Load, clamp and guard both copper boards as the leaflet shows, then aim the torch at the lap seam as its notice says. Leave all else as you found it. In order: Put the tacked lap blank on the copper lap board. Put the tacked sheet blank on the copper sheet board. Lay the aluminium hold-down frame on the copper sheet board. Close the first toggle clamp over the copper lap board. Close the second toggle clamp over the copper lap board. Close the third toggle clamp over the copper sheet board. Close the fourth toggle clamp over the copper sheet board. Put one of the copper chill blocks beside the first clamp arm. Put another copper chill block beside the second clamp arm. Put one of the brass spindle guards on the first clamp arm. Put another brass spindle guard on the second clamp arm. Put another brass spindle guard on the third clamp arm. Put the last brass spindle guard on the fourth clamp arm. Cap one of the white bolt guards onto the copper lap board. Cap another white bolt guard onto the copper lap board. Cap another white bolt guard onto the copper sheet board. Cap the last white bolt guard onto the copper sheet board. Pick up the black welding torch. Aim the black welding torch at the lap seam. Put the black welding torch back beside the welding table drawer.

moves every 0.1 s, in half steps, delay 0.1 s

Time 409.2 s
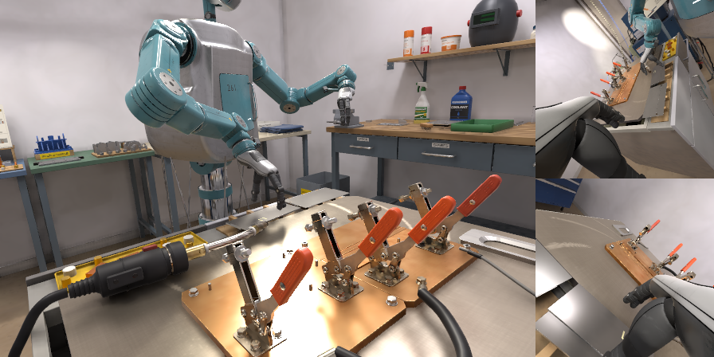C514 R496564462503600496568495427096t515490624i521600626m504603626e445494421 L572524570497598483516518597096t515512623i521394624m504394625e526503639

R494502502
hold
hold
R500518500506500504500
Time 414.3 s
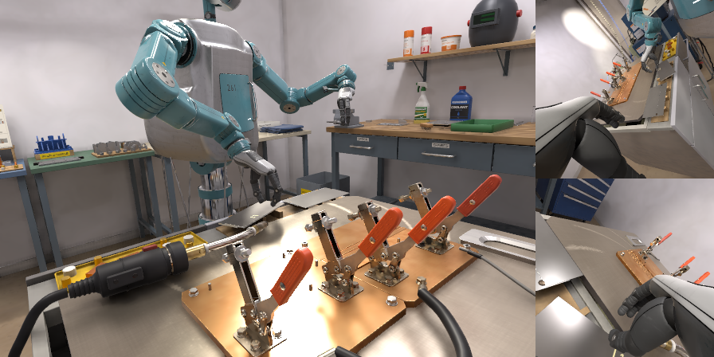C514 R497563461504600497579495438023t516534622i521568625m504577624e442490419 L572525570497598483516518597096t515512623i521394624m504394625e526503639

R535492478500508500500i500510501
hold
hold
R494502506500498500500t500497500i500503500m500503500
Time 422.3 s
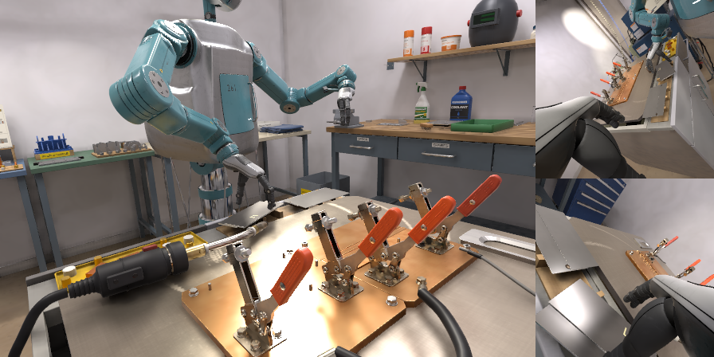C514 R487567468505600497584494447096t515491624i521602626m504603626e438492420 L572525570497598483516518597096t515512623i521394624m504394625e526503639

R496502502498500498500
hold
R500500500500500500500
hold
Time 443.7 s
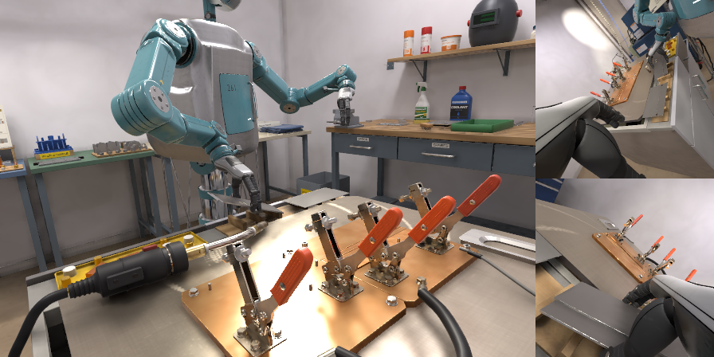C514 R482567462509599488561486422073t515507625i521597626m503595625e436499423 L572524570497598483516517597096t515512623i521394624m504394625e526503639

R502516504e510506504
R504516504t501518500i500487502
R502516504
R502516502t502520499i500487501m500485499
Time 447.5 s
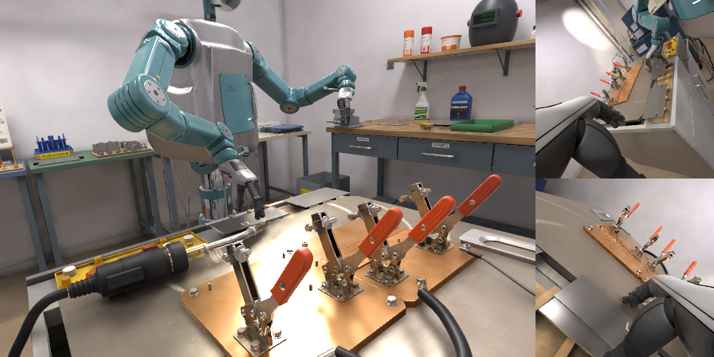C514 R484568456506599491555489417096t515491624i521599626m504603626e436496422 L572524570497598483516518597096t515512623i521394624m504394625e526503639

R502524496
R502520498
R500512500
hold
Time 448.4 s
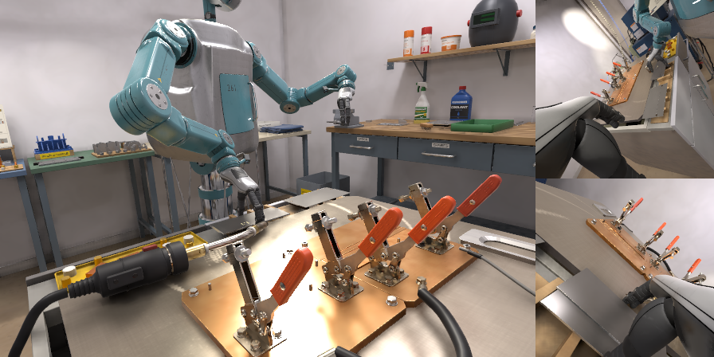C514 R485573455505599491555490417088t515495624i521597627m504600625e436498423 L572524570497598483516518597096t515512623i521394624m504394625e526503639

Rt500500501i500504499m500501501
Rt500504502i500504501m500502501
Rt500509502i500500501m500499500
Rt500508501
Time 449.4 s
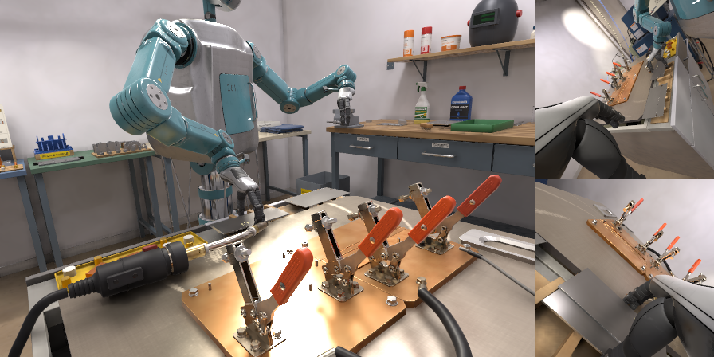C514 R484573456505599491556489418083t515500625i521598627m504597625e436498423 L572524570497598483516518597096t515512623i521394624m504394625e526503639

R497502524500496500500t501505500m500496500
R495504522
R495506520502496500500
R493508520502496500500i500497501e510508506
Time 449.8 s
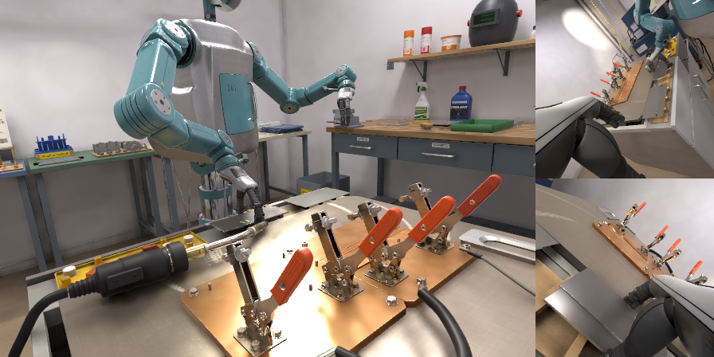C514 R484574460506599491557489419083t515501625i521599626m504598625e437501424 L572524570497598483516518597096t515512623i521394624m504394625e526503639

R493510520500496500500
R493512518500496500500t500503501
R493512516
R493510514502498502500i500495501
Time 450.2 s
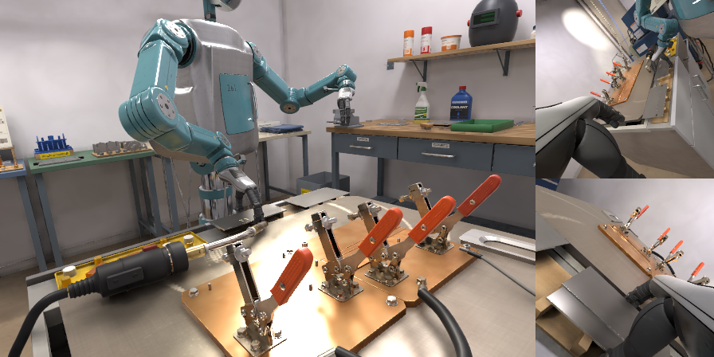C514 R483575463507599491559488420083t515501625i521601626m504598625e438502426 L572524570497598483516518597096t515512623i521394624m504394625e526503639

R493510512
hold
R498506506t500503500i500494502
R498504504
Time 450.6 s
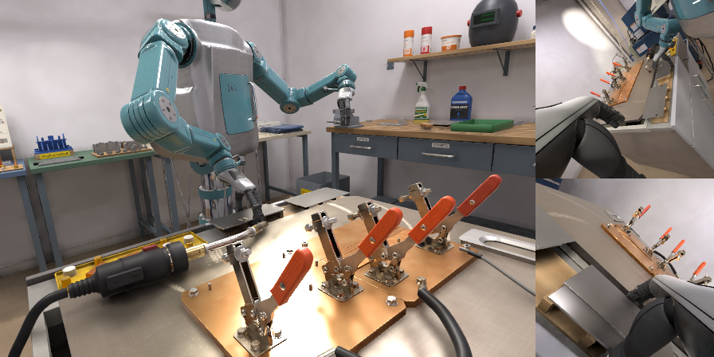C514 R482576465507599491560489420082t515502626i521601626m504596625e439504427 L572524570497598483516518597096t515512623i521394624m504394625e526503639

Ri500493502
Ri500493502m500499500
R496504502t501510501i500487503m500496501
R494502500t501520500i500480503m500493500
Rt501523500i500479503m500492500
R496502500t501523499i499479503m500491500
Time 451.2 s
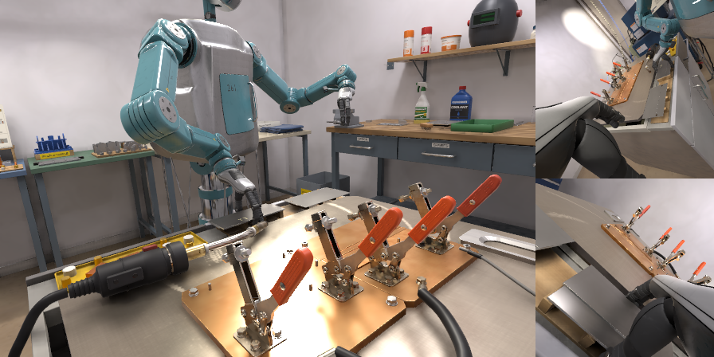C514 R482576465507599491560489421079t515503626i521600626m504595626e438504427 L572524570497598483516518597096t515512623i521394624m504394625e526503639

Rt501523499
hold
hold
hold
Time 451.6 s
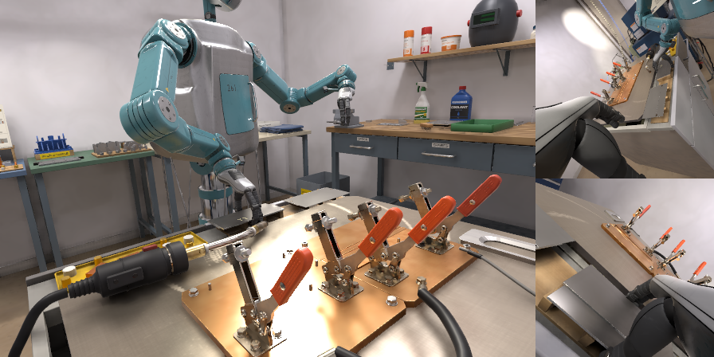C514 R482576465507599491560489421077t515505625i521599626m504594626e438504427 L572524570497598483516518597096t515512623i521394624m504394625e526503640

hold
R496498500
R496496500
R498492500
R500490500
R502488500
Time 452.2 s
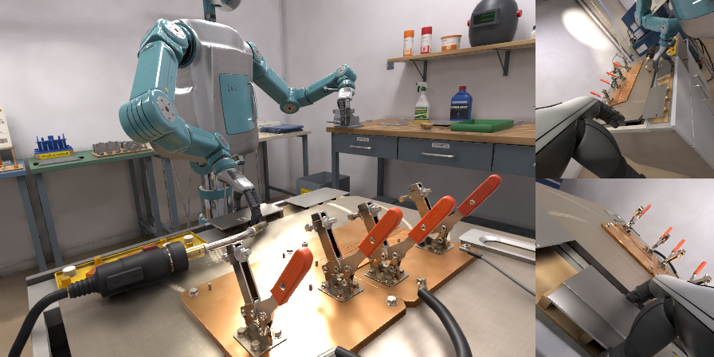C514 R481576465506599492560489421077t515504625i521599626m504594626e438503426 L572524570497598483516518597096t515512623i521394624m504394625e526503639

R502486498
R502486498
hold
hold
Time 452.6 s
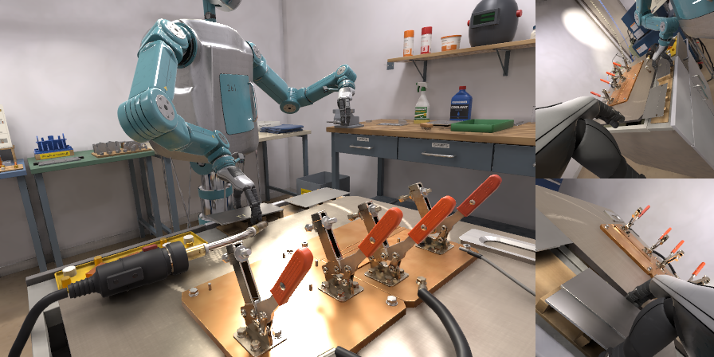C514 R482574465506599492560490421077t515504625i521598626m504593626e438503426 L572524570497598483516518597096t515512623i521394624m504394625e526503639

hold
hold
R500494502
R500492502
hold
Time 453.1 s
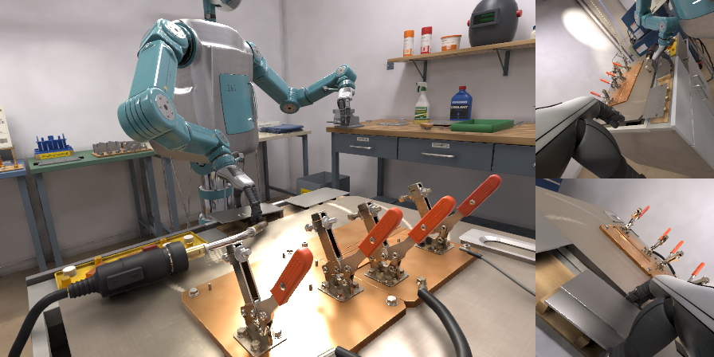C514 R482574465506599492560490421077t515504625i521598626m504593626e438503426 L572524570497598483516517597096t515512623i521394624m504394625e526503639

hold
hold
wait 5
R500492500
R500490500
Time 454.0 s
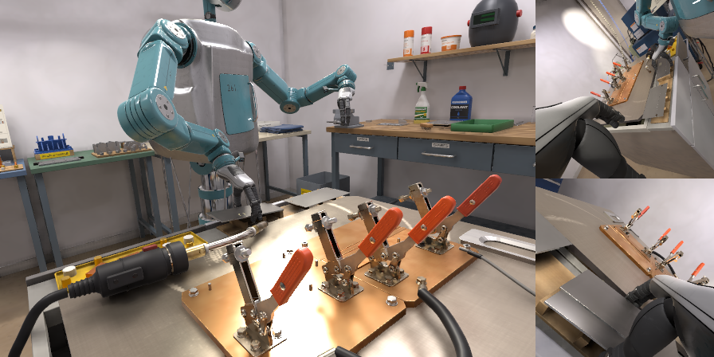C514 R482573465506599492560490421077t515504625i521598626m504593626e438503426 L572524570497598483516518597096t515512623i521394624m504394625e526503639

R500488498t499523499m501493499
R500486498
R502484500
R502484500
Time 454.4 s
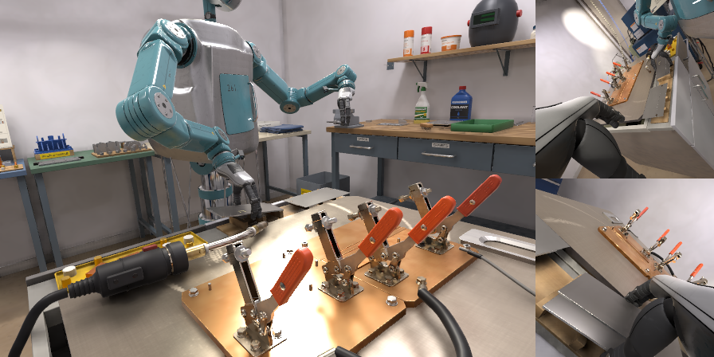C514 R482571464506599492560490421076t513504625i521598627m504594626e437502425 L572524570497598483516518597096t515512623i521394624m504394625e526503639

R502478498
R502476498t502523499
R500478498
R500480498
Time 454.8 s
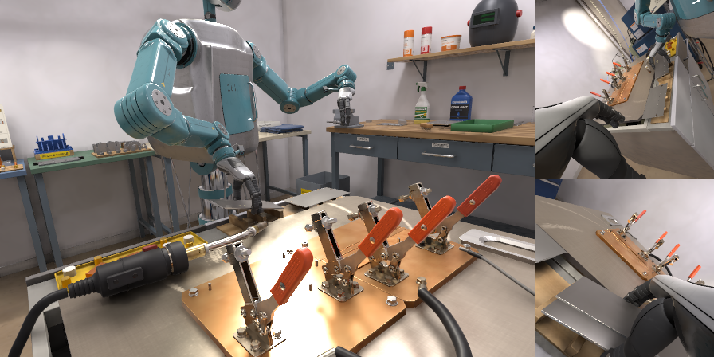C514 R482568464506599492560490421076t514505625i521598627m504594626e437501424 L572524570497598483516518597096t515512623i521394624m504394625e526503639

R502482498
R502484498
R502486498e506494496
R502488500t502520500m500491499e508494496
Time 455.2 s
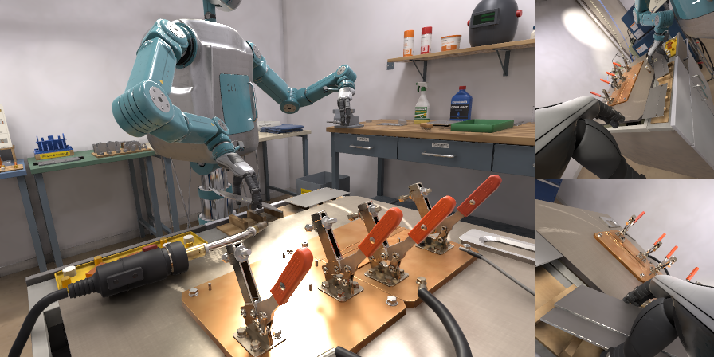C514 R482565463506599492560490421074t514506625i521597627m504594626e437499423 L572524570497598483516518597096t515512623i521394624m504394625e526503639

R500492500
R500494500
hold
Rt501520498i498494500m502482498
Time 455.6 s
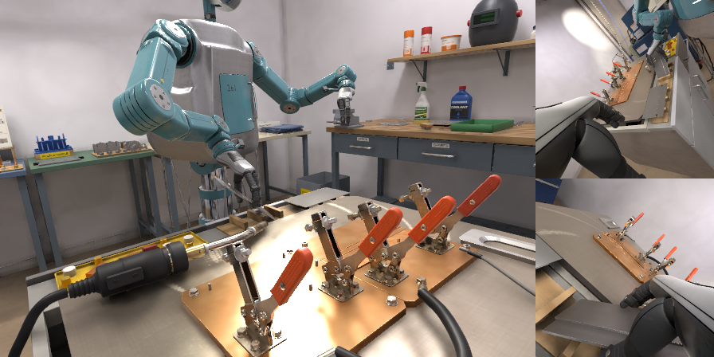C514 R483564463507599492560490421063t516512625i521584629m503595625e437498423 L572524570497598483516518597096t515512623i521394624m504394625e526503639

R500504500t501517496i500492497m500488499
Rt499480500i501509497m500505501
Ri501511497
hold
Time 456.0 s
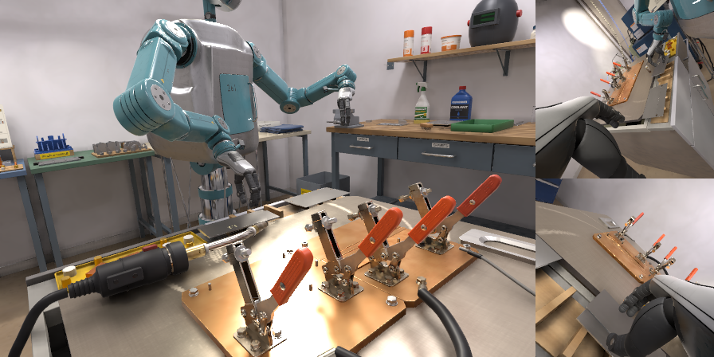C514 R483564463506599492560489421050t516518625i520583627m504585625e438498423 L572524570497598483516518597096t515512623i521394624m504394625e526503639

hold
Rt500496500i500503500m500502500
Rt500492500i500507500m500507500
Rt500487499i500512500m500512500
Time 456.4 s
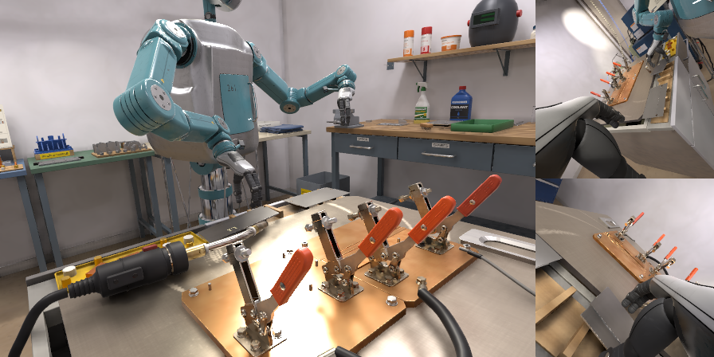C514 R483564463506599492560489421072t515503625i521591625m504590626e438499423 L572524570497598483516518597096t515512623i521394624m504394625e526503639

Rt500489499i500508501m500512500
hold
Ri500502500
R500500496500502500500
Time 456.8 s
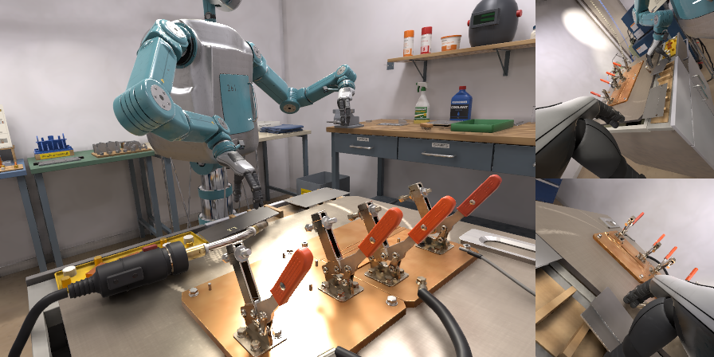C514 R483564463506599492560490421096t515491624i521601626m504603626e438499423 L572524570497598483516518597096t515512623i521394624m504394625e526503639

R503504488500506500500
R503506482500510500500
R501508480500512500500
R501510480500510500500
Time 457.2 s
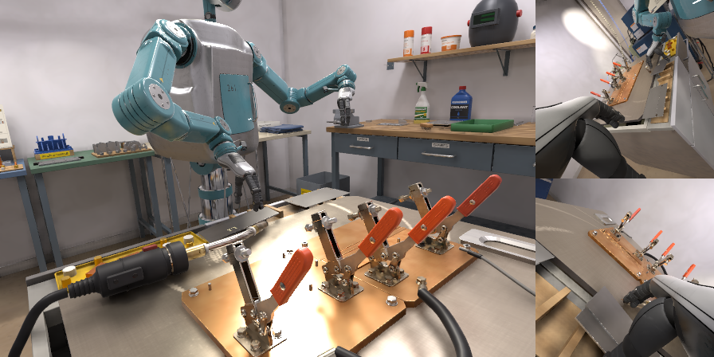C514 R483565461506599491556490418096t515491624i521602626m504603626e437498423 L572524570497598483516518597096t515512623i521394624m504394625e526503639

R503514482500506500500
R503516488
R500516490
R500514492
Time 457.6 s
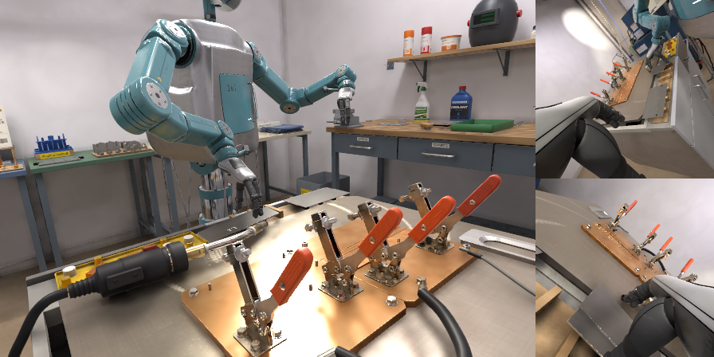C514 R483568457505599491552490415096t515491624i521602626m504604626e436498422 L572524570497598483516518597096t515512623i521394624m504394625e526503639

R500508496
hold
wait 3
R500502500
R500504500
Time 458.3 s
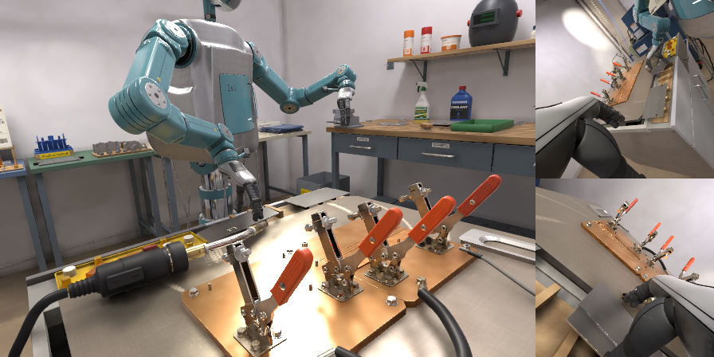C514 R483569457505599491552490415096t515491624i521602626m504604626e436498422 L572524570497598483516518597096t515512623i521394624m504394625e526503639

hold
hold
R500506500
R500512500
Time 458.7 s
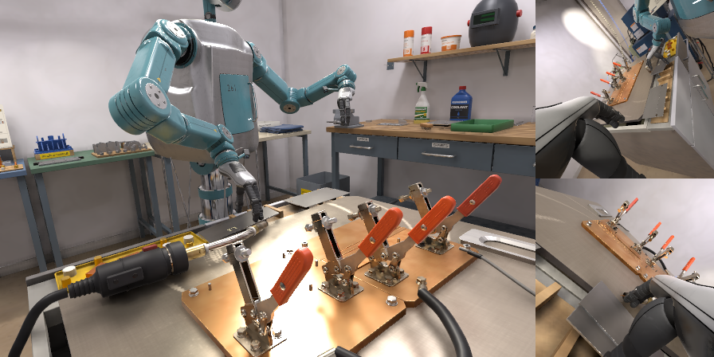C514 R483570456505599491552490415096t515491624i521602626m504604626e436498422 L572524570497598483516518597096t515512623i521394624m504394625e526503639

R502514500
R502514500
hold
hold
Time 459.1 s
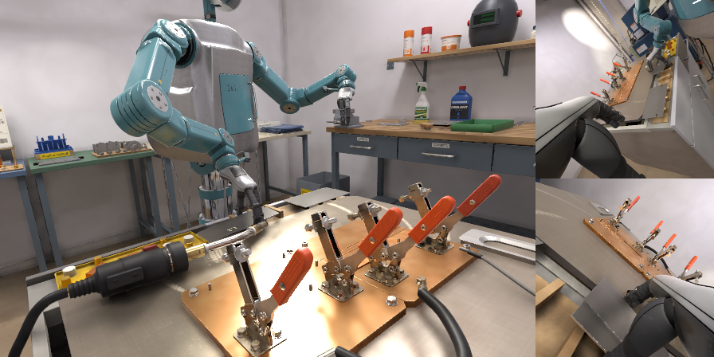C514 R484573457505599491552490415096t515491624i521602625m504604626e436499423 L572524570497598483516518597096t515512623i521394624m504394625e526503639

Ri500501500
Ri500502500
Rt500504501i500499500m500498500
R500500498t500510500i500493500m500492499
Rt500512500i500494500m500489499
Rt500507500i500503499m500494500
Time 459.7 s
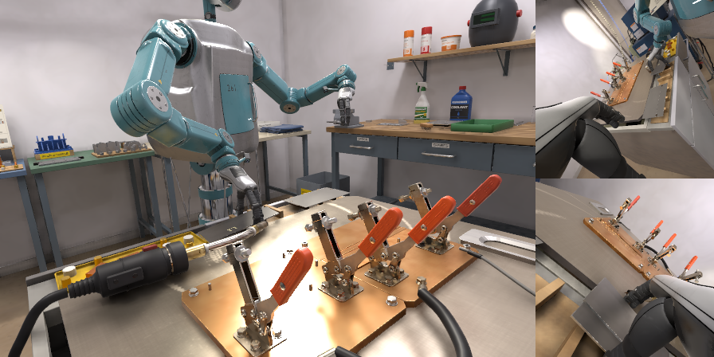C514 R484573456505599491552490415090t515495625i521600626m504600625e436499423 L572524570497598483516518597096t515512623i521394624m504394625e526503639

Rt500500501i500502501m500502501
Rt500505502i500497502m500500501
Rt500509502i500492502m500497500
Rm500496500
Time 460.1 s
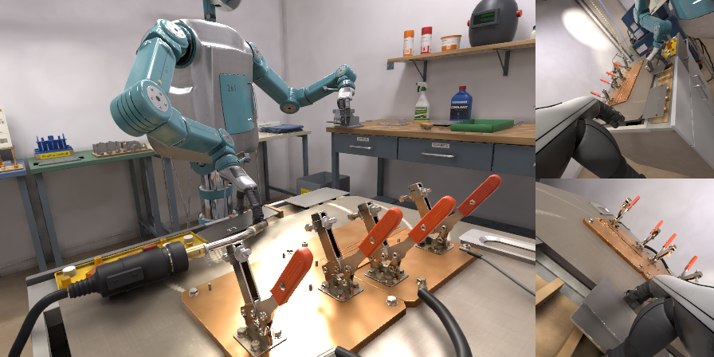C514 R484573456505599491552490416085t515500625i521600626m504599625e436499423 L572524570497598483516518597096t515512623i521394624m504394625e526503639

Rt500509501i500494501m500495500
hold
R500502502
R506502506500498500500t501510500
R511502513500496500500
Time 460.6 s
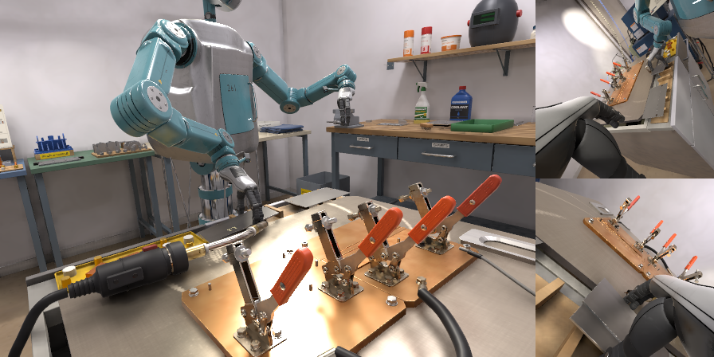C514 R484573457505599491553490416082t515501626i521598626m504598625e436499423 L572524570497598483516518597096t515512623i521394624m504394625e526503639

R517502517500496500500
R519502519500496500500e522510507
R515502523500494500500t502509501i500492501m500493501e522508507
R511502525502494498500t501507500i500490500m500495500
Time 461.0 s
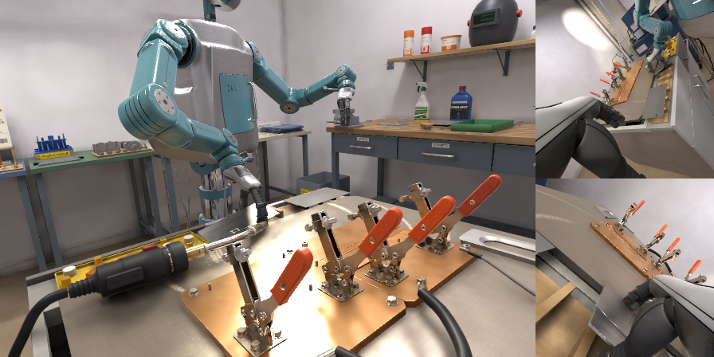C514 R487573460505599491555489417073t515507625i521597627m504594625e439501425 L572524570497598483516518597096t515512623i521394624m504394625e526503639

R505502524502494500500t500505500i500494500
R501502526500494500500t500505499i500496499m500497499
R501502526t500501499m500497500
R501502524500496500500t500490499i501500499m500499500
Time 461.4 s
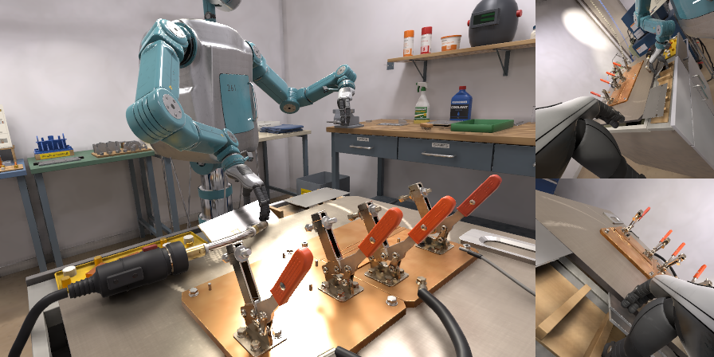C514 R488574465506599491559489420059t514515625i521589626m504589625e442503427 L572524570497598483516517597096t515512623i521394624m504394625e526503639

R503500516t502486499
R502500510t504486499
Rt506491499
R500500500500500500500t507494499
